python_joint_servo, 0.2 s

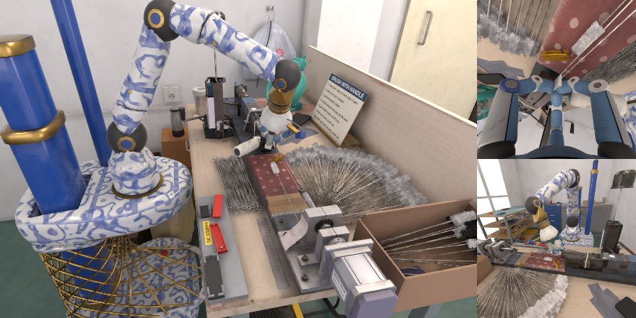R joints -5 21 -30 100 33 75 143, 483 -46 864, 1 39 -92, -100 -1 -2, 3, tips 0 -12 133, 7 5 133, -7 5 132. Torso joints 347. Camera 239 -818 1294, 15 84 -52, 98 -19 -1
arm.servo_j([-0.082, 0.359, -0.516, 1.738, 0.568, 1.303, 2.496])
arm.gripper.move(0.003)
arm.move_thumb(0.000, -0.012, 0.133)
arm.move_index(0.007, 0.005, 0.133)
arm.move_middle(-0.007, 0.005, 0.132)
torso.move(0.347)

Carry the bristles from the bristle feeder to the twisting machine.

arm.gripper.move(0.006)
arm.move_thumb(0.000, -0.014, 0.132)
arm.move_index(0.008, 0.004, 0.132)
arm.move_middle(-0.008, 0.005, 0.131)
